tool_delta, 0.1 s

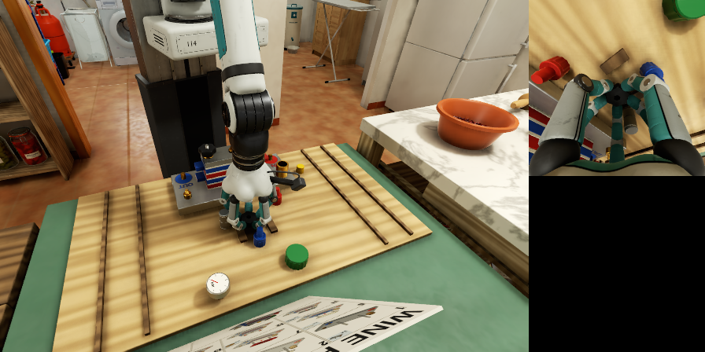R -22 447 408, 0 100 0, -93 -1 -37, 31, tips 0 -23 146, 23 -7 146, 14 19 146, -14 20 146, -22 -7 146. Base. Camera 481, 2 63 78, 100 -3 0

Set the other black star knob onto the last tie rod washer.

R500501495500500500485t500515492i481506489m488484489r512482488l520507488
